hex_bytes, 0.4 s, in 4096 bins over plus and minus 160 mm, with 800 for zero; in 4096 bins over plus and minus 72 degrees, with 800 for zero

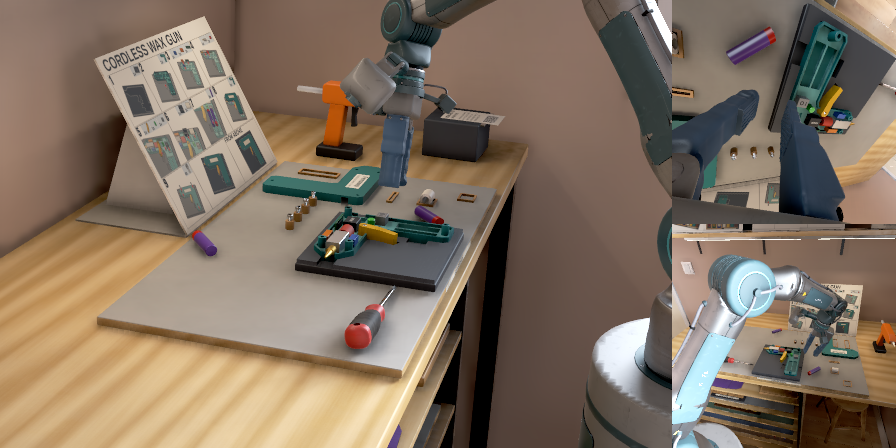R 110 539 1679, -9 94 -32, -26 -33 -91, 32. Base. Camera 628, 2 35 94, 100 -5 0

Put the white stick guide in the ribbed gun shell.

9783AB6C68187FA800A46800800800
